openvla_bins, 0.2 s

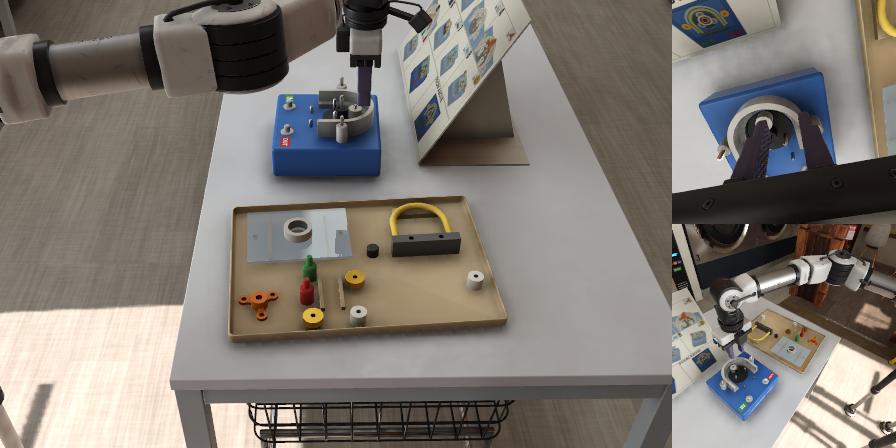R 45 -214 1220, 0 77 64, -3 64 -77, 30. Base. Camera 750, 0 -77 -64

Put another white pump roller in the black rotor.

142 151 102 128 134 132 82 128 128 128
